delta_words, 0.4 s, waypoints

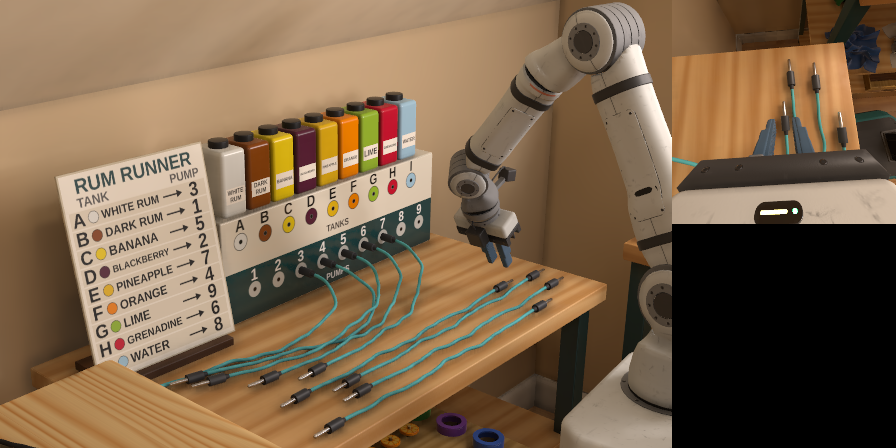R 307 728 1811, 33 87 37, 75 0 -66, 23. Base. Camera 799, 0 34 94, 100 1 0

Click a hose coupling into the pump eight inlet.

R down 6 tipaway 0 B500500500
